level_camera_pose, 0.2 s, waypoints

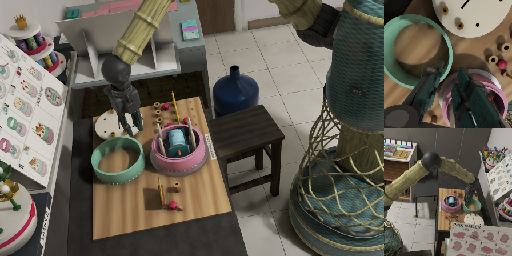R -306 960 1030, 0 100 0, 82 0 57, 25. Camera 1104, -8 69 72, 99 11 0
R424740507500600500582500557025

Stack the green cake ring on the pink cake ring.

R424750507499600500582501557025
